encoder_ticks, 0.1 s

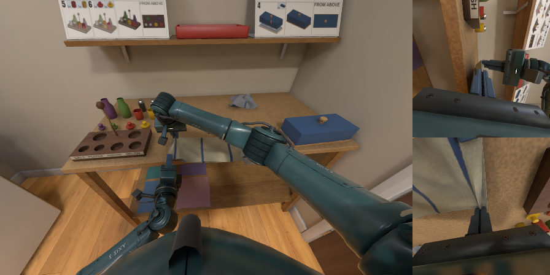R joints 73 -6 -70 62 -138 88 61, 583 81 88, 42 1 -91, 0 100 1, 2. L joints 6 24 -52 119 -64 -60 152, 463 97 74, 100 3 0, 0 -25 97, 3. Torso joints 301. Base. Head -6 41. Camera 113 -8 477, 75 -7 -66, -10 -100 0
2875,1976,1253,2753,480,3051,2747,2,2113,2318,1454,3398,1324,1363,3772,3,301,0,0,2048,1984,2519

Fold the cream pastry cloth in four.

2890,1988,1263,2773,489,3070,2745,2,2134,2307,1438,3419,1344,1334,3639,0,301,0,0,2048,1985,2519
